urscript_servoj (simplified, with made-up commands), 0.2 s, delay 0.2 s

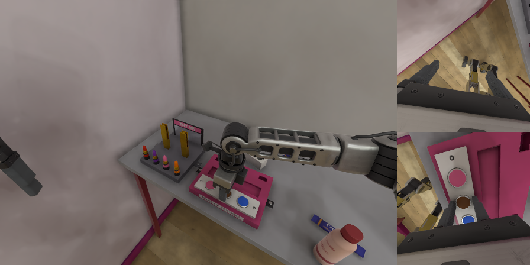R joints 70 37 -86 105 -107 86 15, 410 -130 44, 0 0 -100, 79 -62 0, 40. L joints 120 78 -100 126 -74 102 -126, 318 310 253, 0 0 -100, 8 -100 0, 110. Torso joints 406. Base. Camera 124 -10 493, 80 -9 -60, -12 -99 0
right: servoj([1.2213, 0.6538, -1.4963, 1.8297, -1.8724, 1.5084, 0.2696])
right: rq_move(163)
left: servoj([2.0888, 1.3637, -1.7446, 2.2003, -1.2864, 1.7774, -2.2014])
left: rq_move(0)
set_torso([0.406])
set_base([0.000, 0.000, 0.0000])

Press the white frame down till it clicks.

right: servoj([1.2212, 0.6571, -1.4977, 1.8394, -1.8772, 1.5080, 0.2777])
left: servoj([2.0910, 1.3619, -1.7428, 2.1979, -1.2837, 1.7800, -2.2013])
set_base([0.000, 0.000, -0.0003])
